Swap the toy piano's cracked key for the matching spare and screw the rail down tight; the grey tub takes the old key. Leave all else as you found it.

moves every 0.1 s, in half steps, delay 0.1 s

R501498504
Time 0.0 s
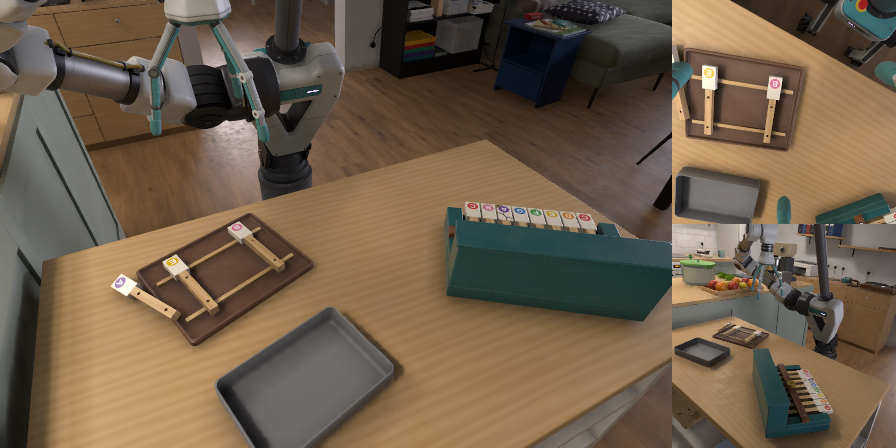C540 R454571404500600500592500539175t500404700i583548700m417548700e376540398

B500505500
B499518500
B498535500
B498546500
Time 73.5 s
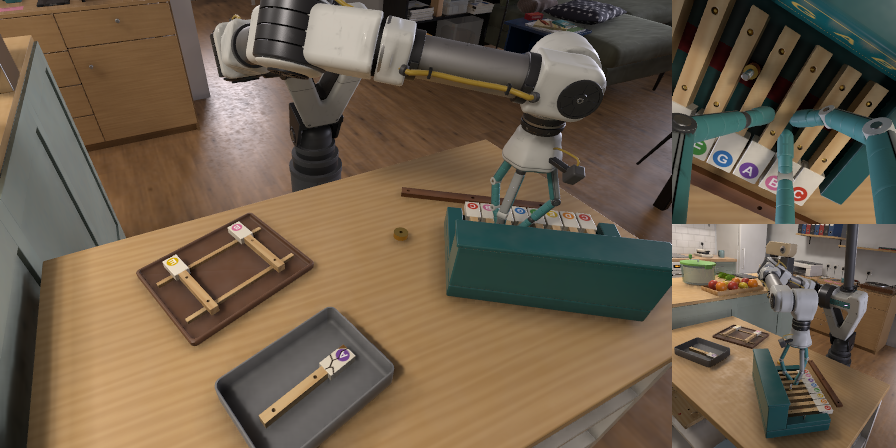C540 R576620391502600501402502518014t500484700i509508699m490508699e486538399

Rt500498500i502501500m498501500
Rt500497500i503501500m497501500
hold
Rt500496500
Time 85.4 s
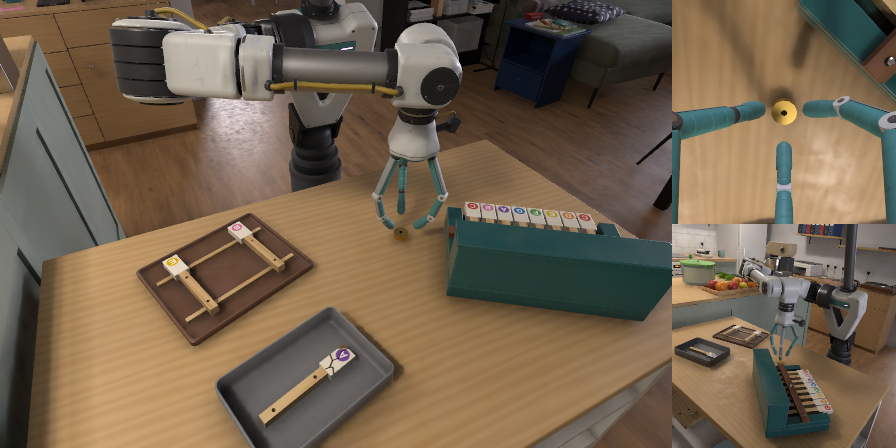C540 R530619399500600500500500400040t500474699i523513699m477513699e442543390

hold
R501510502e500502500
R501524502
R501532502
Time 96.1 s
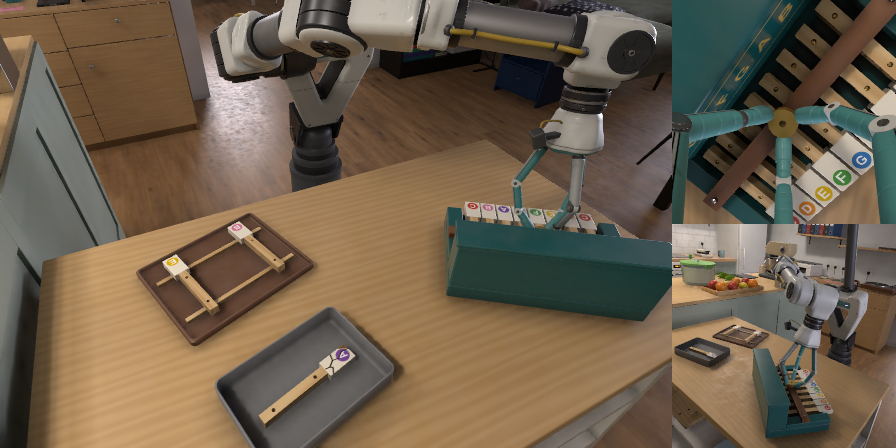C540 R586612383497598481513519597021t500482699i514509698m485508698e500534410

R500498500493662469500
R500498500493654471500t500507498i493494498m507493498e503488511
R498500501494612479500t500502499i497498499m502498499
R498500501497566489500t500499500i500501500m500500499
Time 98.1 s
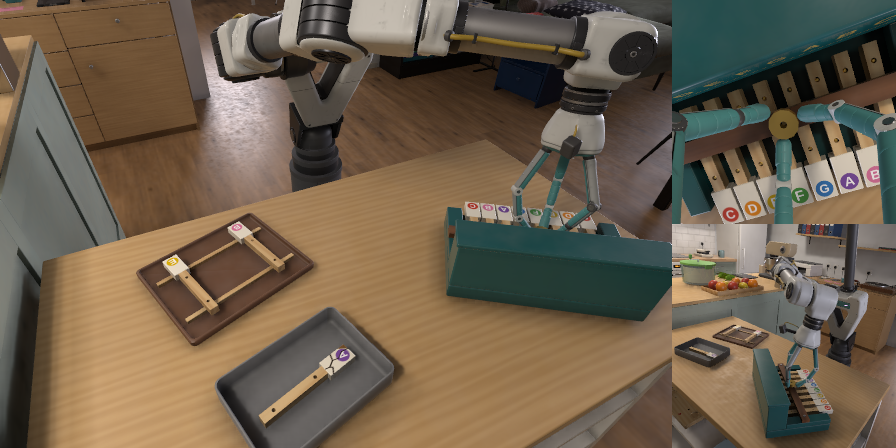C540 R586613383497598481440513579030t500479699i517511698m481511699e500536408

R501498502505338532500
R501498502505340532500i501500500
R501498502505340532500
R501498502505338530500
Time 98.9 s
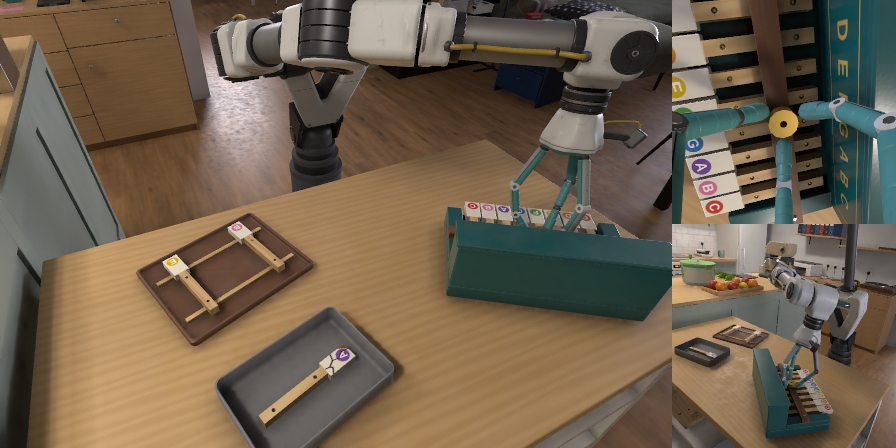C540 R586613382497598481435483426033t500478700i520511699m480512700e500540407

R501498502507338531500
R501498502507340531500
R501498502505340530500
R501498502504346528500t500503500i498499501m503498500
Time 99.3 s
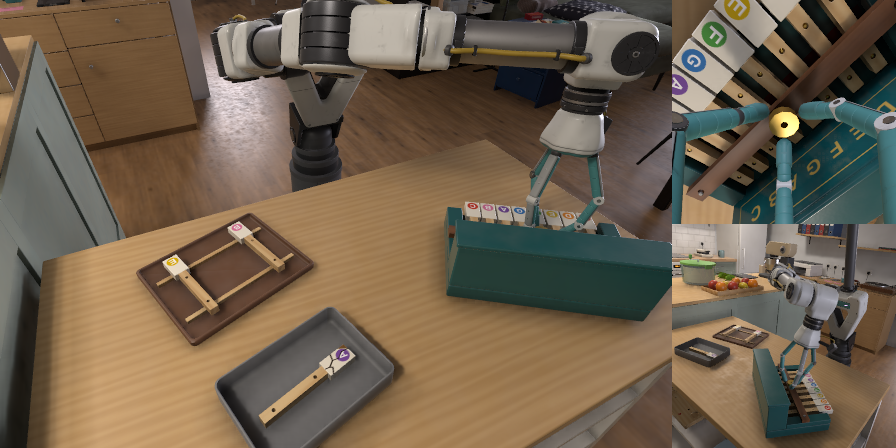C540 R586613383497598481519482403033t500478700i520511699m480512700e500541406

R499498502504386522500t500505500i496498501m505497500
Rt500505500i496498500m505497500
R501498504500472506500t500502499i497498499m503498499
Rt500505498i493496497m507496497
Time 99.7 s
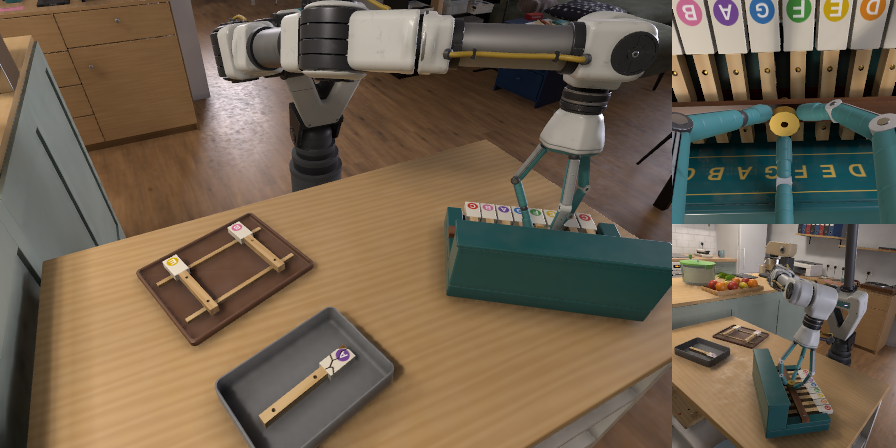C540 R586613382497598482577491437025t500481700i517510700m484509700e499542405

Rt500509496i488493495m512494495
Rt500510497i488492495m514494495
hold
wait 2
R501496504499548490500e505498503
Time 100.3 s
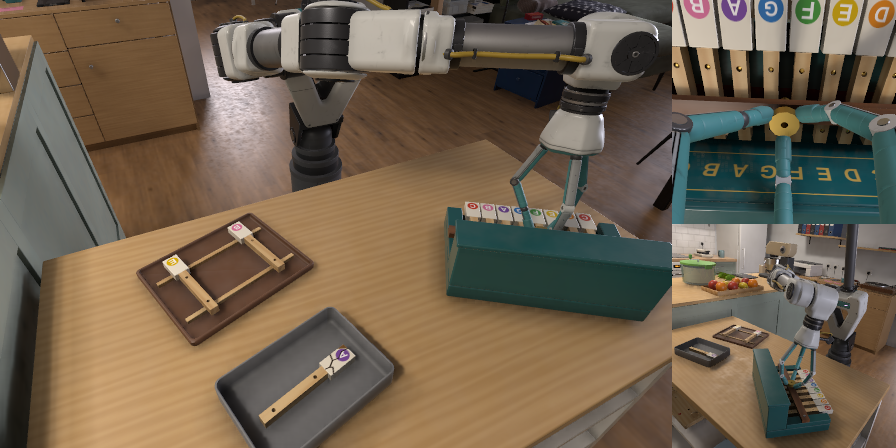C540 R586613382497598481580491440022t500483699i515509699m485508699e499542405

R501498504497598482500
R501498504494636475500
R501498504493652471500
R501498502495658468500
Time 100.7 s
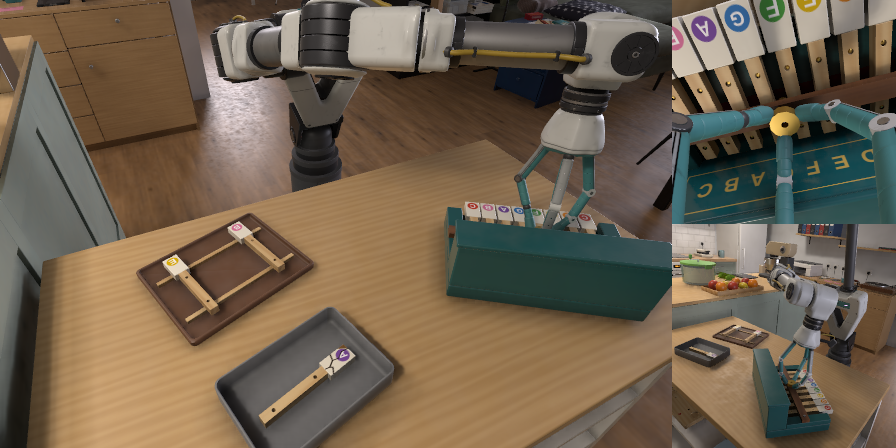C540 R586613383496598481550485414022t500483699i516508699m486509699e500541406

R501496502495660468500
R502496501495662468500e506494505
R502498501493662469500i486494495m510492496
R502498501493662469500
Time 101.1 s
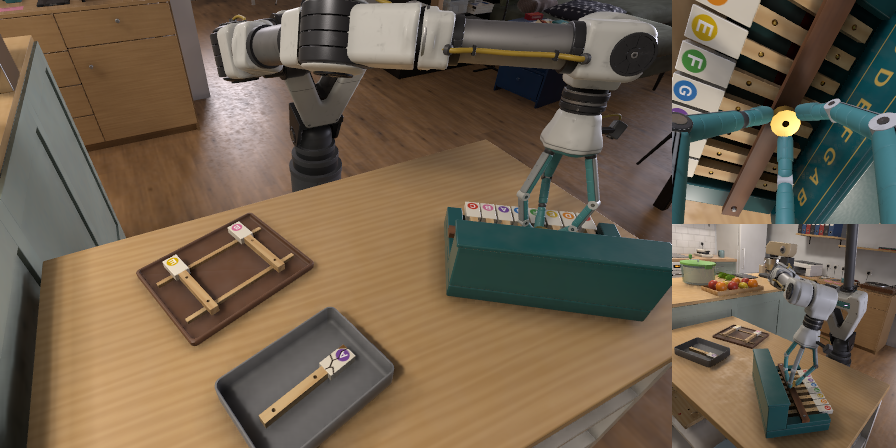C540 R586613383497598482465482408022t500483698i517508699m487509699e500540406

R502498499493662469500
R502498499493662469500
R500498500493662469500
R500498500493662469500
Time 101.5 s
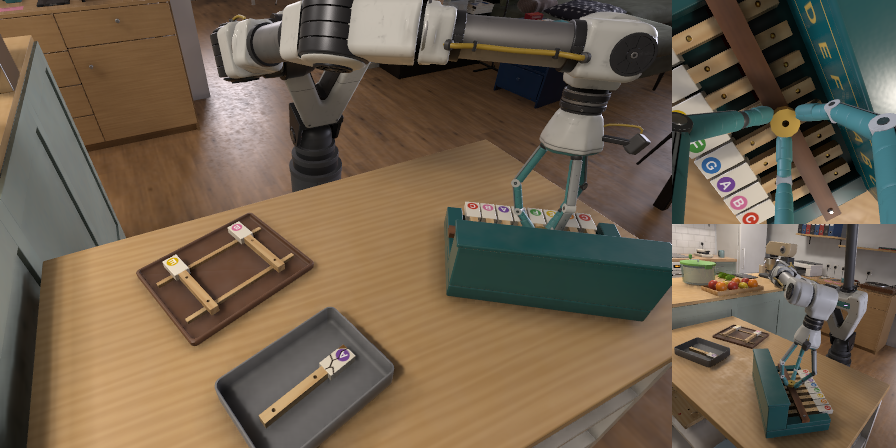C540 R586613383497598482405491470021t500483699i516509699m486508698e500539407

R500498500493662469500e504490507
R500498500493662471500m510495497
R500498500493662471500
R498498501493662471500
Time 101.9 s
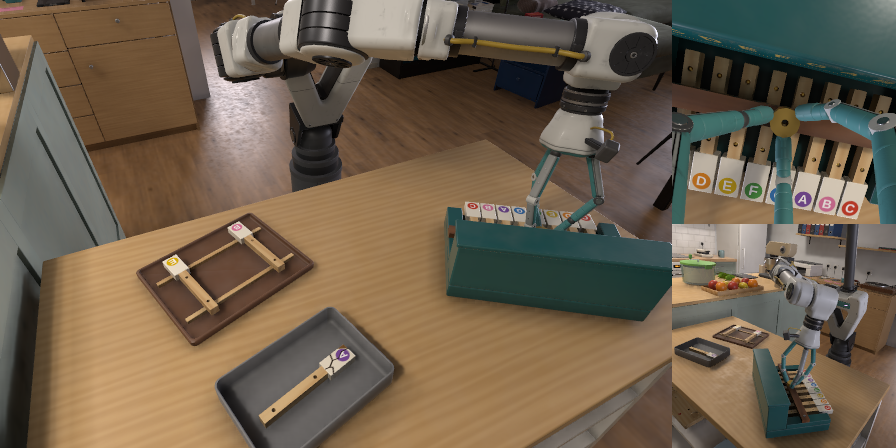C540 R587613383497598482416508554021t500483699i516508699m486508698e500537408

R498498501493662469500
R498498501493662469500
R498498501493662469500
R498498501493664471500e505492511
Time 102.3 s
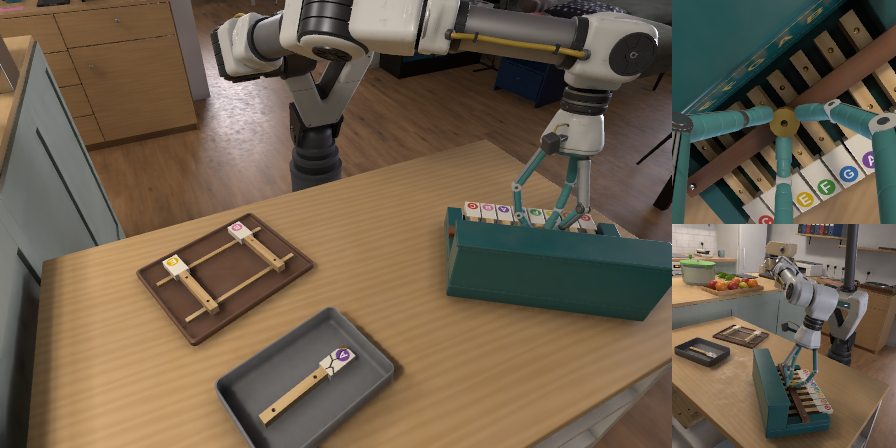C540 R587613383497598481490518598021t500482699i516508699m486508698e500535409

R499498502493662471500
R499498502495662470500
R499498502493654471500t500507497i491495497m509496497
R499500502496614478500t500502499i497498499m503498499
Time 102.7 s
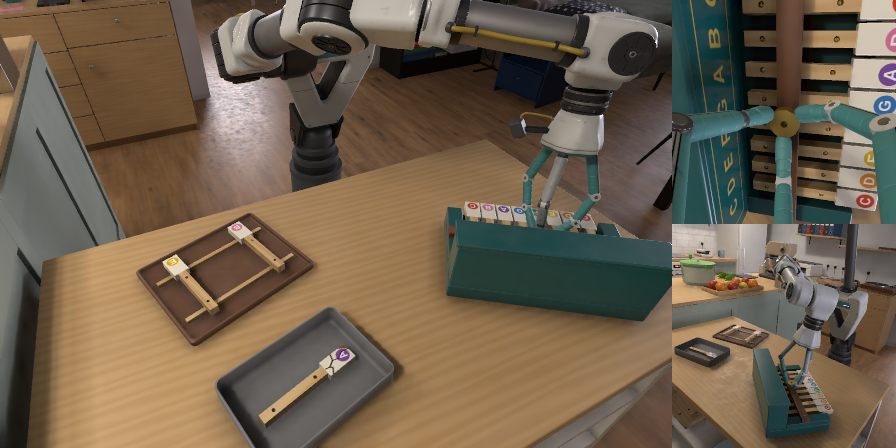C540 R586613383496598481572515568022t500483699i515509698m485508699e500533410

R501498502496566487500t500499500i500500501m500500499
Rt500498501i501500501m499500500
Rt500498500i501501500m499501499
Rt500498500i501501499m498501500
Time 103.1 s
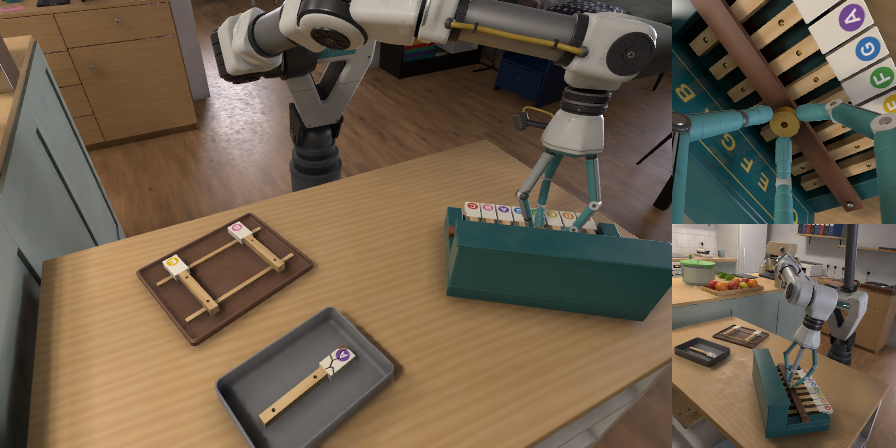C540 R586613382497598481596508526025t500481699i517509699m484509699e501531411

hold
hold
R499498504501492502500t500499500
R499498504503452510500t500498500i501501501m499501500
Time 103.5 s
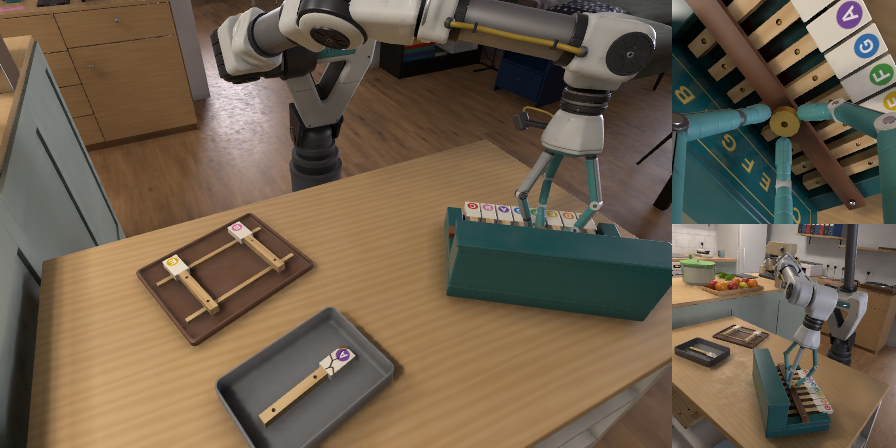C540 R586613382497598481597508525028t500479699i518510698m482510699e500531411

R499498504503404518500e503512495
R501498502504368526500i501501501m499501501
R501496502504350528500
R501500502505342530500t500500501
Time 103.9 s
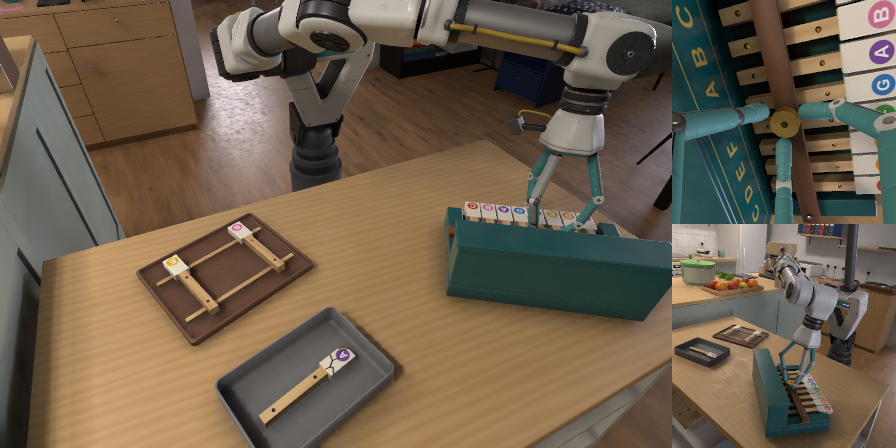C540 R586612383497598481572515568032t500478699i519511699m481511699e500532411

R500502500505340532500
R501498502505338532500
R501496504505338532500
R501498504505338532500
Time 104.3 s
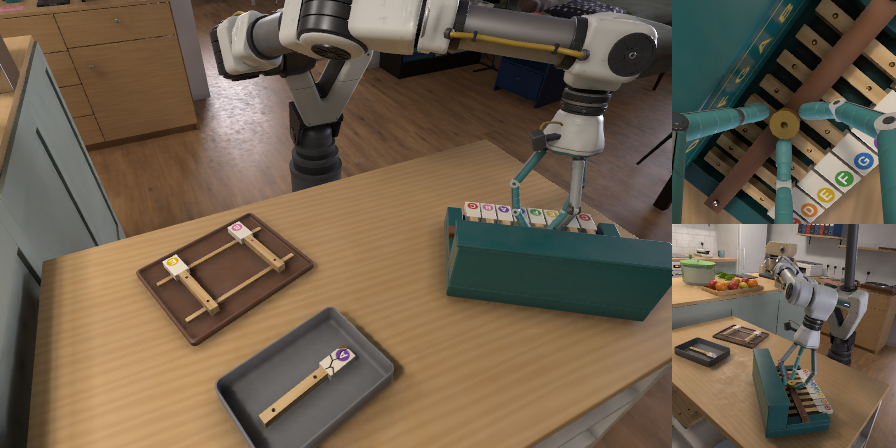C540 R586613382497598481492518598032t500477700i519511699m481511700e500535409

R501498502505338530500
R499498502505338530500
R499498502505338530500
R499498504505338532500
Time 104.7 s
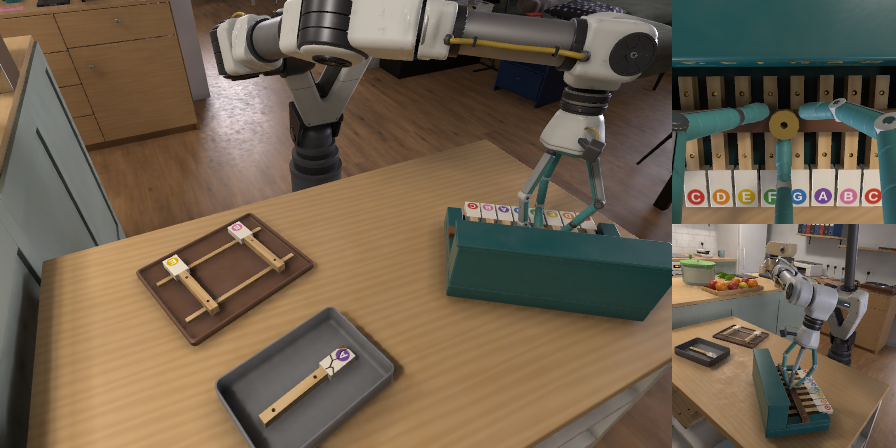C540 R586613382497598481417508555032t500477700i519511699m481511700e500537408

R501498504505338532500e508512498
R501498504505340532500
R501498502505340530500
R501496502507338529500
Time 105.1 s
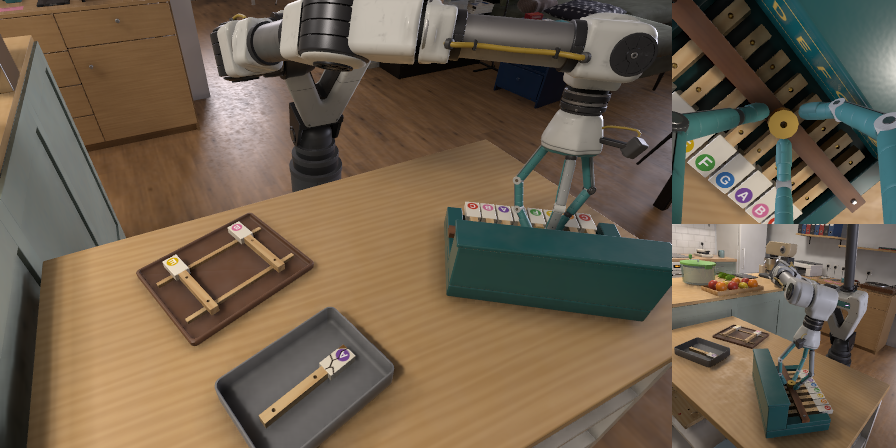C540 R586613383496598481405491471032t500477700i519511699m481511700e500539407

R501496502507338529500
R501498502505338532500
R501500502505338532500
R501498504505338532500
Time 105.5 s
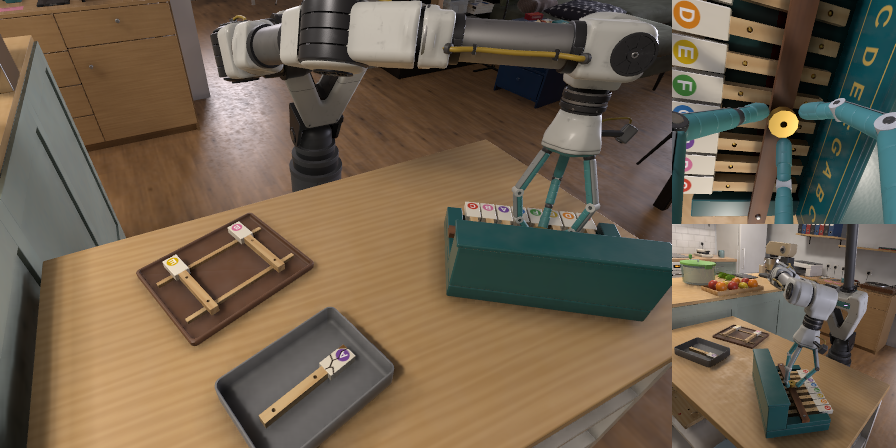C540 R586613382497598481464482409032t500477700i519511699m481511700e499540406

R499498504505338532500
R501498502505338530500e504508499
R501500502505346530500t500504500i498499501m503498500
R501498502504388522500t500506500i496498501m505497500
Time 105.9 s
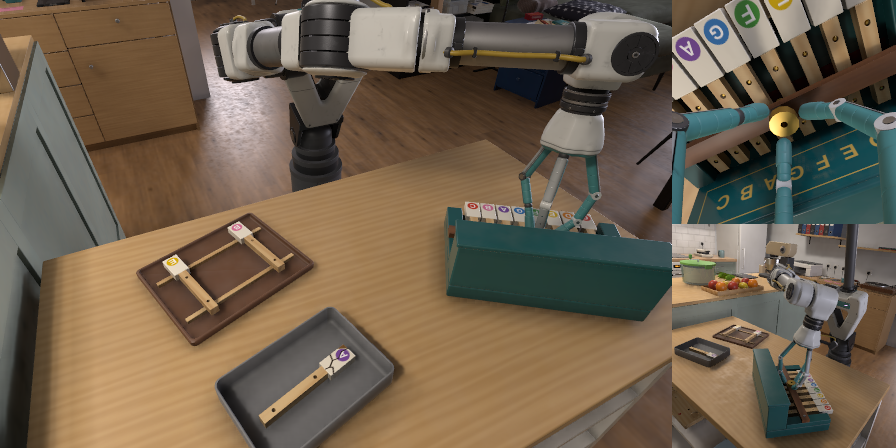C540 R586613382497598481550485415032t500478700i519511699m481511700e499542406

Ri496497500
R501498502502472506500t500503499i497498499m503499499
Rt500507497i493495497m508496497
Rt500511496i488493495m512494495
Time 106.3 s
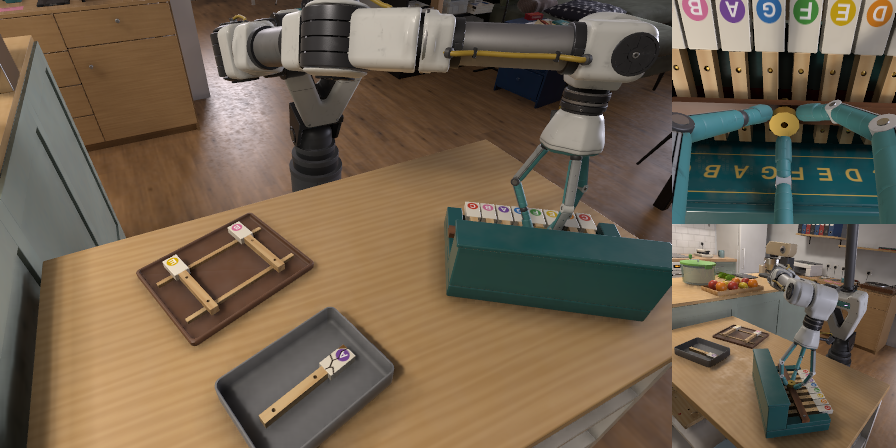C540 R586613383497598482579491439024t500481700i517510700m484509700e500542406

R501498502
hold
Ri490494496
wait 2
R501498502497548490500
R501498502494598481500
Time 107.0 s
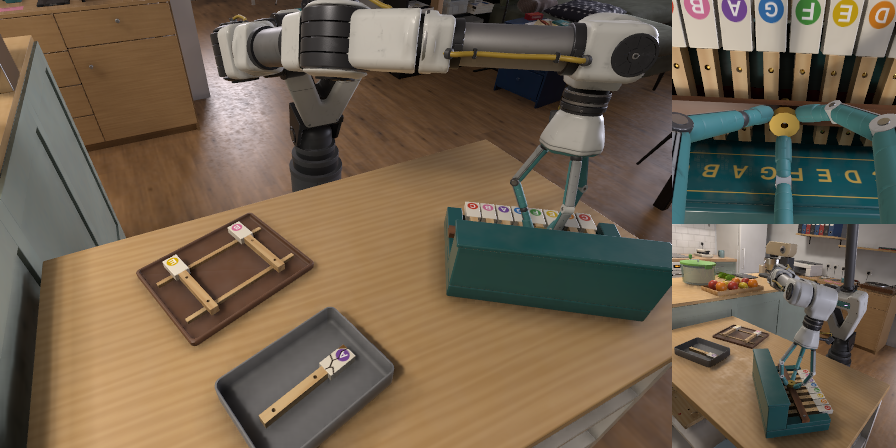C540 R586613383497598482579491439022t500482699i516509699m485508699e500542406

R501498502494636475500
R501498502493652471500i487495496m510492496
R501498502495658470500t500510497i486495496m510491496
R501498502493662469500i486496496
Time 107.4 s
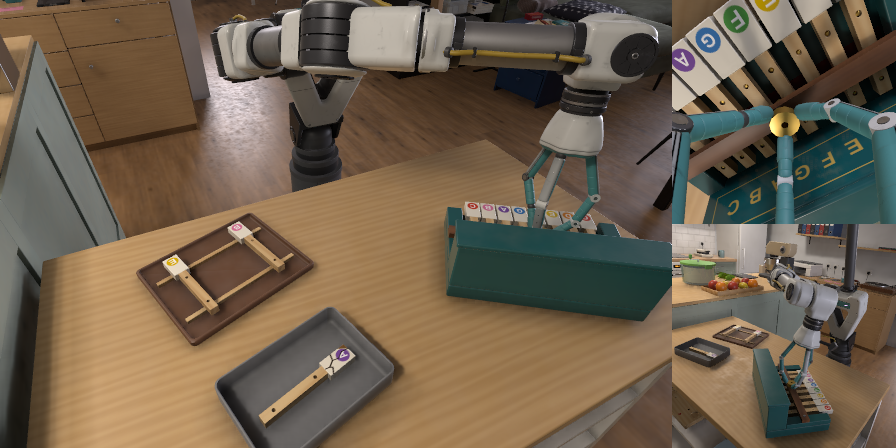C540 R586613383497598481520482404022t500482699i517508699m486509699e500542406

R501498502493662469500e504492505
R501498502493662469500
R500498500493662469500
R500498500493662469500
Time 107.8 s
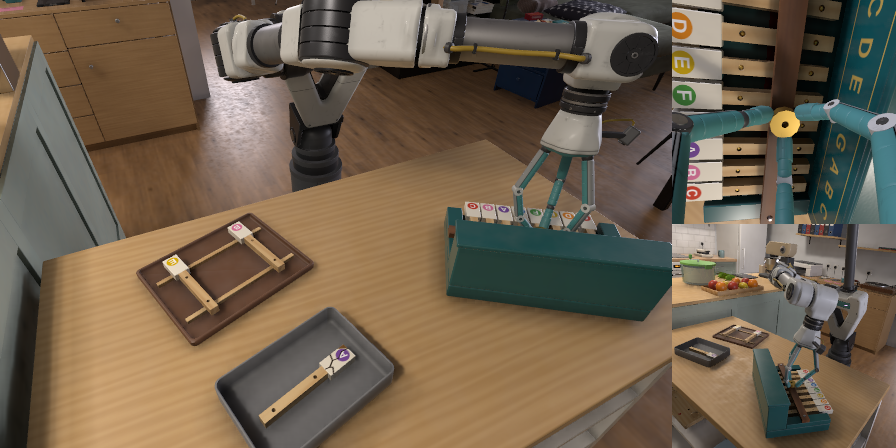C540 R586613383497598481436484425022t500483699i516508700m486509698e500540406

R500498500493662469500
R500498500493662469500
R501498502493662469500
R499498502493662469500e504490507
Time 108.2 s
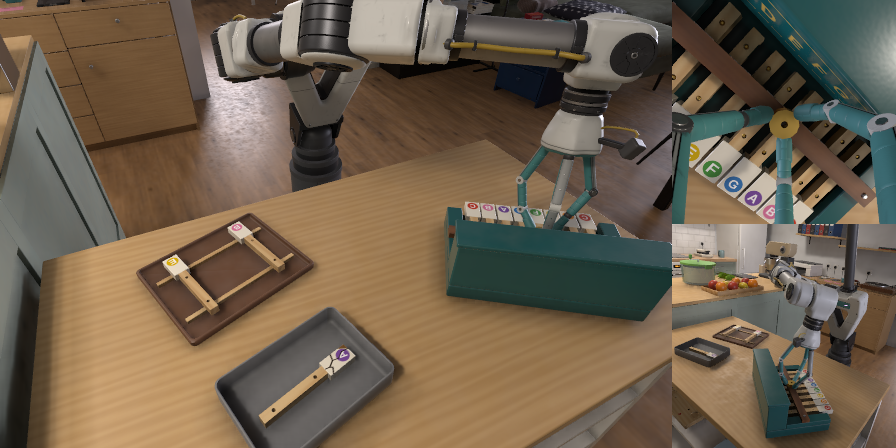C540 R586613383497598481400497503022t500483699i516508699m485509698e500539407

R499500502493662469500i487497495m510490496
R501500502493662469500t500507498i491500497m506493498
R501500502495662470500
R501498502495662470500
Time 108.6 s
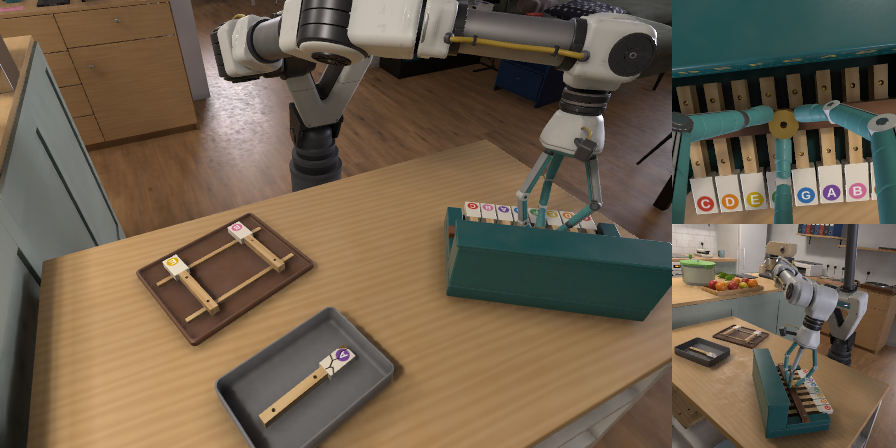C540 R586613382497598481439513578022t500482699i515508699m484508698e500536408

R501498502495662468500
R501498502493662469500e505488509
R501500504493662469500
R501500504493662471500t500508498i491497498m510491497
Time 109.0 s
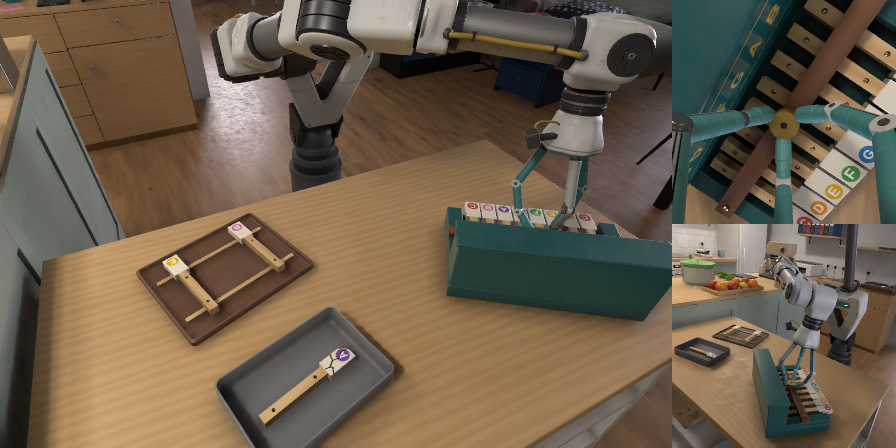C540 R586613382497598482524519595022t500483699i515509698m484509699e500535409

R502500501493662471500t500509497i490496497m512491496
R502500501493654471500t500507498i492497498m509493497
R500498500496614478500t500502499i497500499m503498498
R500498500t500499500i500501500m499500500
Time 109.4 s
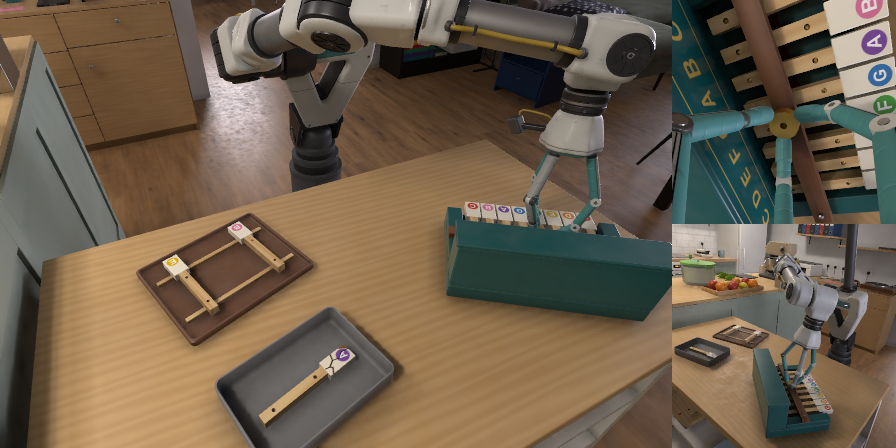C540 R586613383496598481590511543022t500483699i515508698m484509699e501532411

Rt500499500i501502500m498501500
R501500502499510498500t500498500i501502500m498501500
Rt500497500m497501500
Rt500498500m499500500
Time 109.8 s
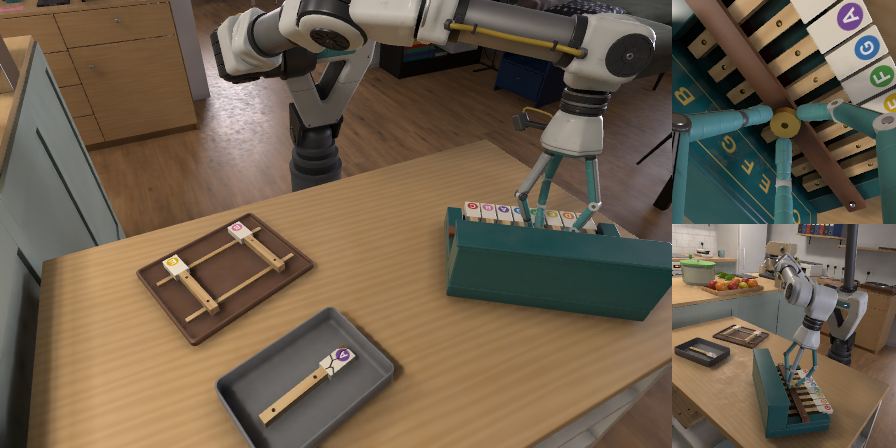C540 R586613382497598482597508525027t500481699i518510698m482510699e501532411

Ri500501500
R501498502501492502500
R501496502500452508500
R501494502503404518500
R501494502504368526500t500499500
